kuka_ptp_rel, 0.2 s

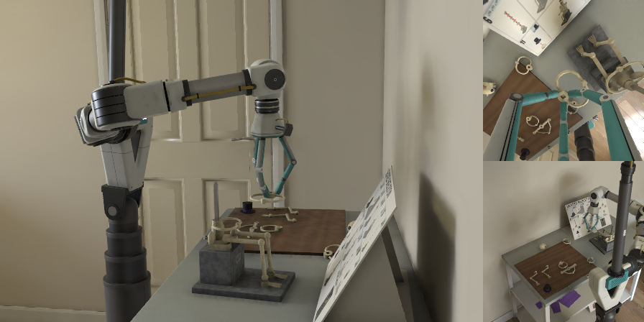R joints 112 55 -98 79 -77 96 5, 589 -302 198, -1 9 -100, -94 -33 -2, 19, tips 0 -18 199, 14 8 199, -11 7 199. Torso joints 291. Camera 897 -1583 485, -28 95 -16, 96 28 -3

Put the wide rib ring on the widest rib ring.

PTP_REL {A1 2.77, A2 1.80, A3 -0.37, A4 0.95, A5 -0.30, A6 2.59, A7 -14.77}
GRIP(3.6)
SET_torso({t1 1.4})
